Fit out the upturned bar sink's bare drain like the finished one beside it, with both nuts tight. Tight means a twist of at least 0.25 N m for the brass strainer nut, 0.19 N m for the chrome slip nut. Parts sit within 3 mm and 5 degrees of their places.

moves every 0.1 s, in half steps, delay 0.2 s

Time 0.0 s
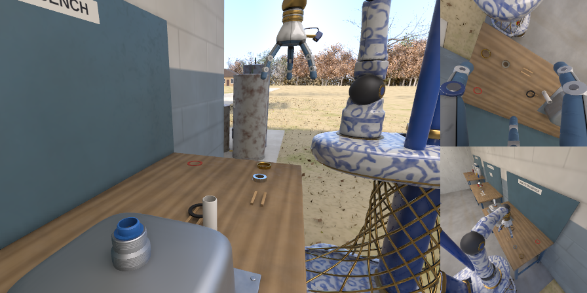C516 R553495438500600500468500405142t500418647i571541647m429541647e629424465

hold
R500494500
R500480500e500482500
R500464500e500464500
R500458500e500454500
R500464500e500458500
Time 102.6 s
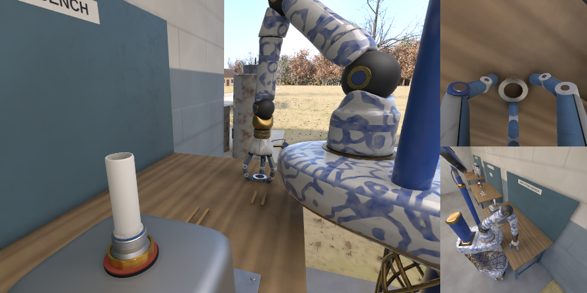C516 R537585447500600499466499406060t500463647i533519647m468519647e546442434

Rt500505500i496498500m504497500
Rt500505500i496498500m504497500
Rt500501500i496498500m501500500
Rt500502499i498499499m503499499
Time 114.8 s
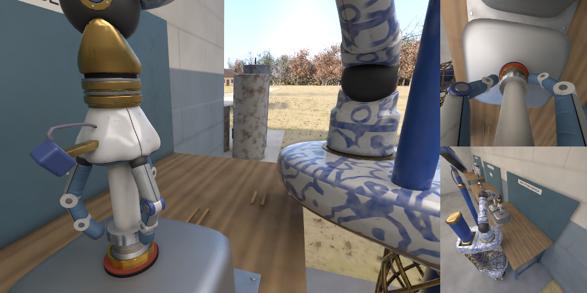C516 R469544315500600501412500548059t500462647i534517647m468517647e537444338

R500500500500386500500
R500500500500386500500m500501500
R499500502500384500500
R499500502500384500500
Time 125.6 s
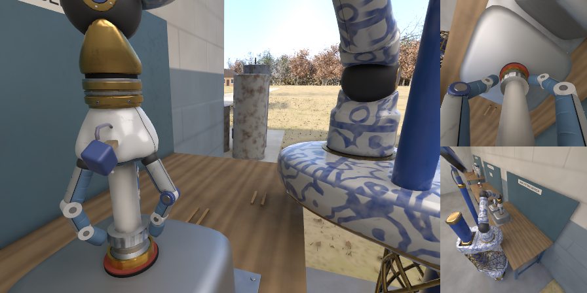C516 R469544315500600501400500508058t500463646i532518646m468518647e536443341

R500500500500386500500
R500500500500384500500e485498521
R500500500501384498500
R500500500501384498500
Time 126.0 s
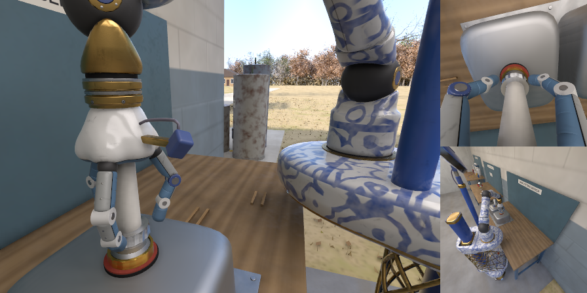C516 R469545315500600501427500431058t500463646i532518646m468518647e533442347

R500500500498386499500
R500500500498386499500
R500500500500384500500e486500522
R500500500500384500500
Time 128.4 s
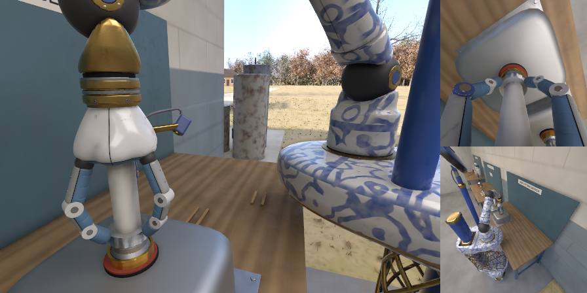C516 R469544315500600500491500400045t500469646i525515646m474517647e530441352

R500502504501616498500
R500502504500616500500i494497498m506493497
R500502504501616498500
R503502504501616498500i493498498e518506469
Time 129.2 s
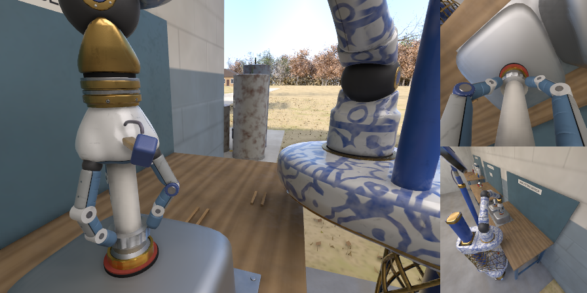C516 R469544315500600500402500519044t500470646i526516646m475515646e536443341

R502504501500616500500i491497498m504496499
R503504504500616500500t500503499i491497497m504497499e519512467
R503504504503616499500i492497498
R502504501503616499500t500503499i495498498m503498499
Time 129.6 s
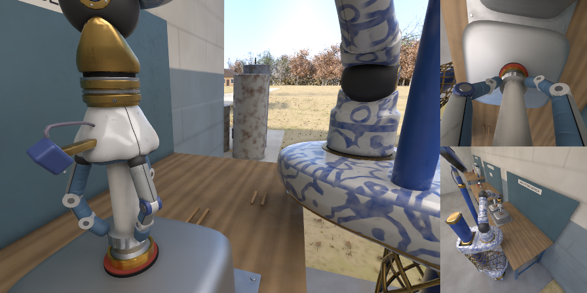C516 R469544315500600500440500580043t500469646i525515646m476514646e539445335

R502504501500616500500t500501500i499500500m501500500
R502504501500608500500t500499500i501501500m499500500
R502506501501568498500t500498500i503502501m497501500
R500506500501526498500t500498500i503502501m496501500
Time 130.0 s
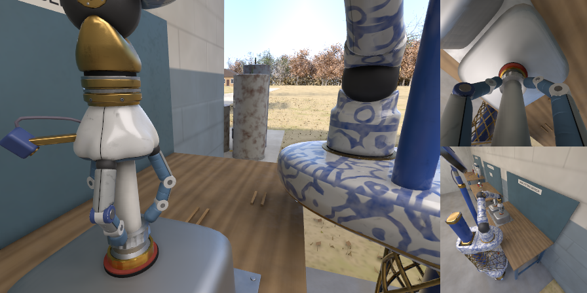C516 R469544315500600500523500597044t500468646i525514646m476515645e542447330

Rt500498500i503502500m497501500
R500502500500500500500t500494500i506504500m494503500
R502502501t500490500i509505500m491505501
Rt500492500
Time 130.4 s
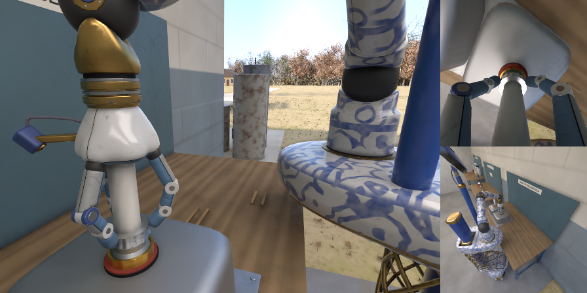C516 R469544315500600500528500596055t500463646i530518646m471517645e542448329

Rt500497500
R500500500
R495490502493500492500
R491480504483500485500m499500500
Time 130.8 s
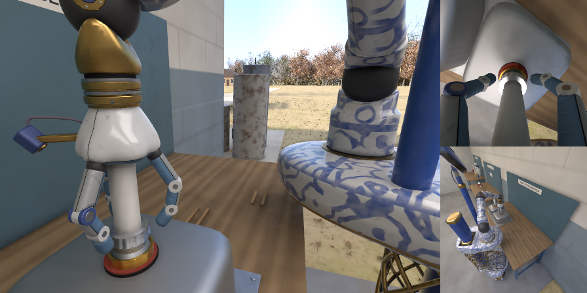C516 R469544315501600500528500596067t500458646i536521646m465521646e542448329

R487482507477500479500
R491494509474500476500
R491506509472500475500
R491514509472500475500
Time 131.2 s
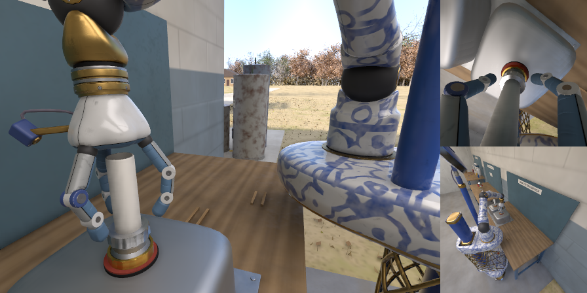C516 R468542316516597484529511595067t500458646i536521646m464521646e533449336

R492520507476500477500
R493522505479500480500
R496522504486500488500
R500518504
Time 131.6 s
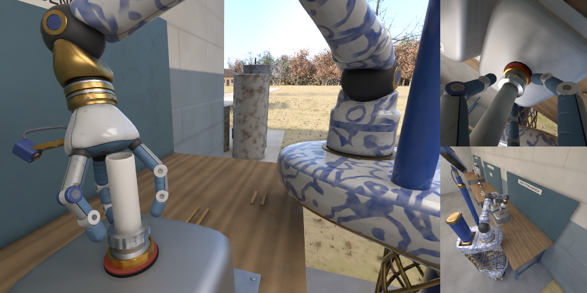C516 R466546317531590469532521592067t500458646i536521646m464521646e522455343

R502514501
R500510500e499508493
hold
hold
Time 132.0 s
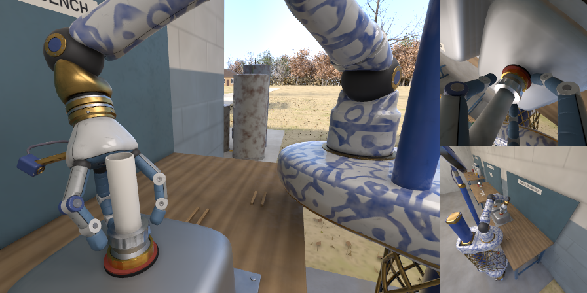C516 R466548317531589468532522592067t500458646i536521646m464521646e520458344

hold
Rt500505500i496497500m504498500
Rt500511500i491495500m509495500
Rt500502500i499500500m501499500
Rt500505499i492496498m509495498
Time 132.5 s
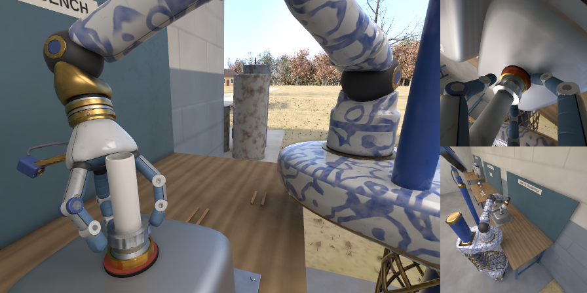C516 R466548317531589468532522592060t500463646i533519646m467519646e520458343

Rt500514495i482490493m520488492
Rt500524491i471483486m531481485
R500500500t500523491m530481485
Rt500527490i483490492m532478484
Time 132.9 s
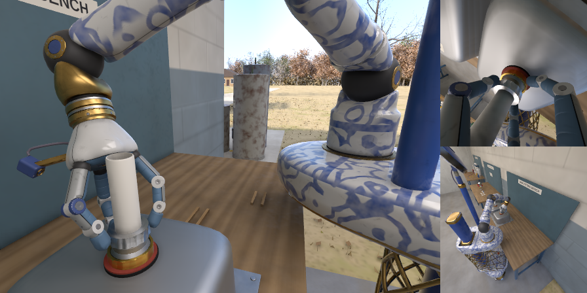C516 R467549317531589468532522592044t500465645i517510641m470520646e521458343

Ri485491492
Rm531477484
Ri484490490m530475483
R500498504500508500500
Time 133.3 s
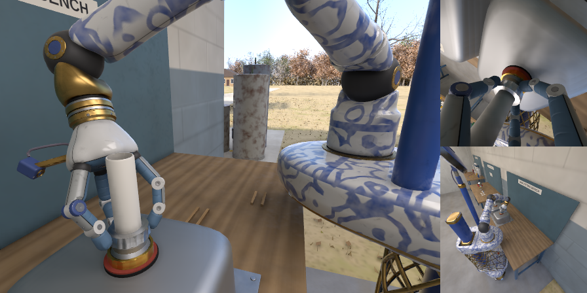C516 R467549316531589467532522592043t500466645i516510642m471521646e520458343

R502498505500524500500
R503498508500536500500t500526490m528474483
R505498507502540501500i483493491m527472484
R506498505501540503500
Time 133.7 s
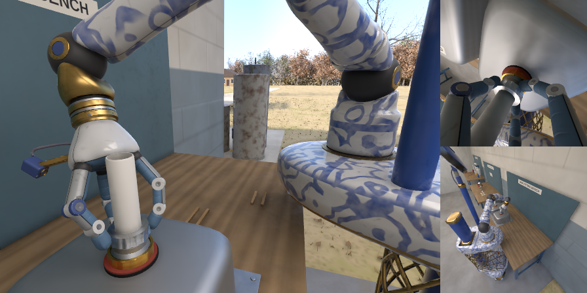C516 R467549317527589463546522586041t500466646i516507641m473522645e522455344

R507498504501540503500i483496491m525470484
R507498504500542500500
R507498504500542500500i483497491m524469484e530474493
R508498502502542501500
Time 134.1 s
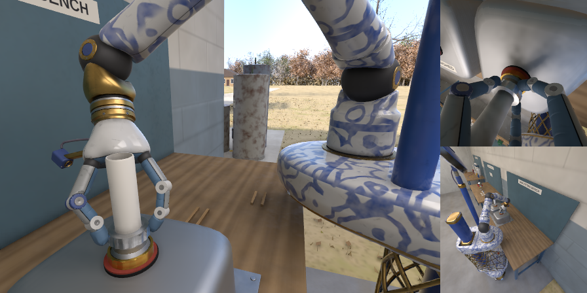C516 R468549318515589457568522570041t500466646i516506642m474522645e527449344

R508498502502542501500i484499492m522467484
R507498499501536503500
R505498498501524503500t500525490i485500493m520466484
R504498497500518500500
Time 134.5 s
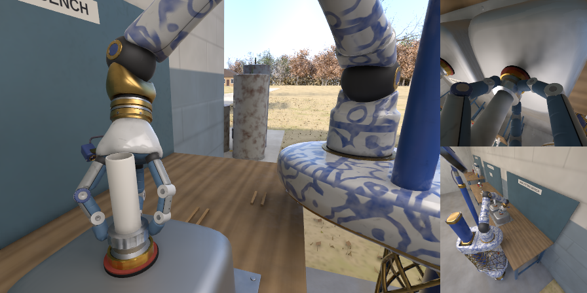C516 R469549318502589455585522548040t500465646i515507641m475521645e533444343

R498500499500494500500i486500494m517465486
hold
Ri492496496m517465485
Ri495495497m519465484
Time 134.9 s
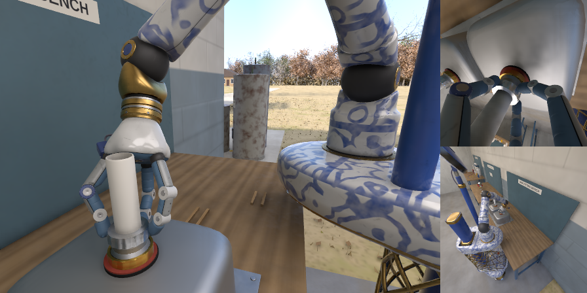C516 R469549319502589455585522548039t500465646i510511640m474520645e533444343

R501500494
R500500500500500500500
Ri496495497m519466484
R499500497
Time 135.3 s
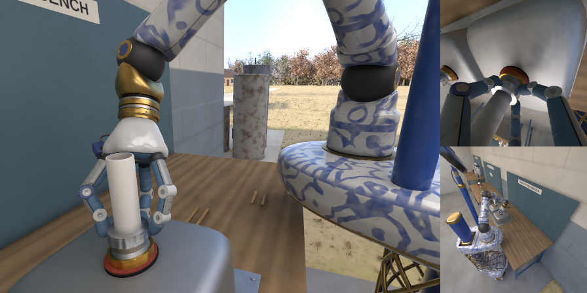C516 R469549319502589455585522548039t500465646i510510640m473520645e533444344

Ri498496498
R500500500500500500500
Ri499496499m520467484
hold
hold
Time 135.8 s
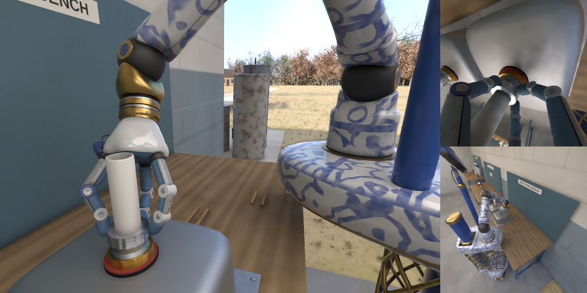C516 R469549319502589455585522547038t500465646i510508640m473519646e533444344

Ri500497500m521468484
R500500500500500500500
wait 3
Rt500516495i500499500m516481492
Rt500503499i500499500m503496499
Rt500499500i501500500m499500500
Rt500499500i501501500m499500500
Rt500499500i502501500m499500500
Rt500498500i503502501m498500500
Rt500493500i512507503m493502500
Rt500492500i519510505m492501500
Rt500495500i518510505
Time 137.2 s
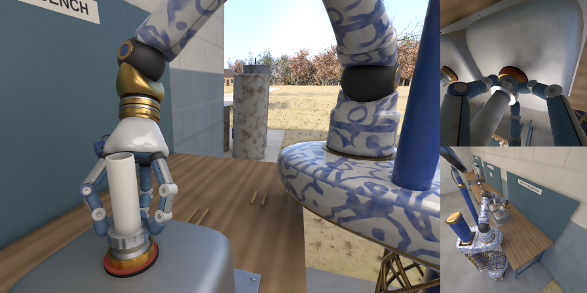C516 R469549319502589455585522547048t500460646i515510641m469521646e533444344

Rt500501500i513507503m499499500
R500494500t500498500i511506501m497501500
R499484502499498502500t500499500
R499470506i506503500
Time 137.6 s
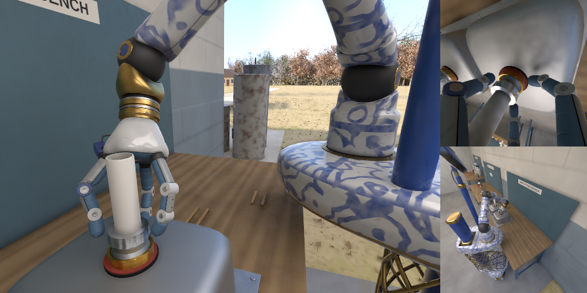C516 R469548319502589455585522547070t500455646i535521646m463522646e533443344

R498454517
R499438529
R498422539
R498414544
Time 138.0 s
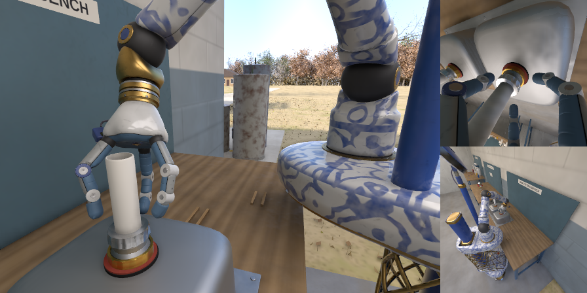C516 R469537324502589455585523548074t500455646i539523646m461523646e536439347

R498412544
R497418541e522476522
R498432535
R499450524
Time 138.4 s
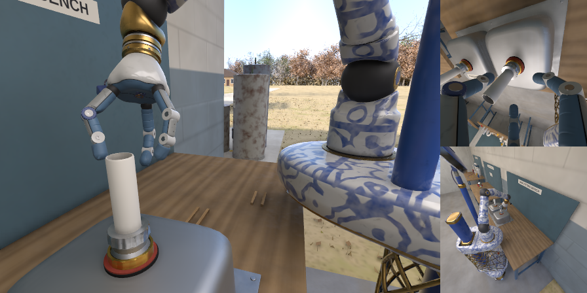C516 R468522332501589455585523548075t500455646i539523646m461523646e541432353

R498474513
hold
hold
hold
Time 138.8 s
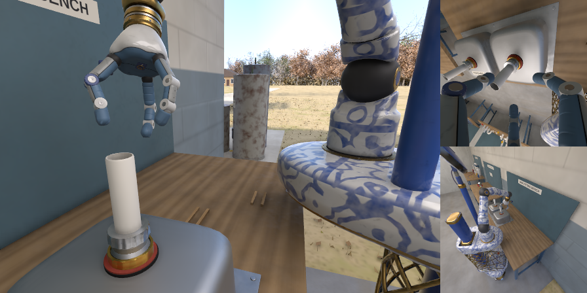C516 R468515335502589455585523548075t500455646i539523646m461523646e543430355

hold
hold
hold
hold
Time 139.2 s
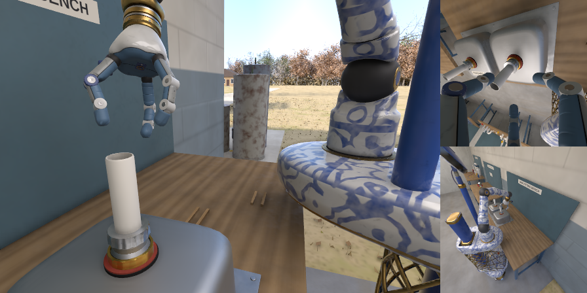C516 R468515335502589455585522548075t500455646i539523646m461523646e543430355

hold
hold
hold
hold
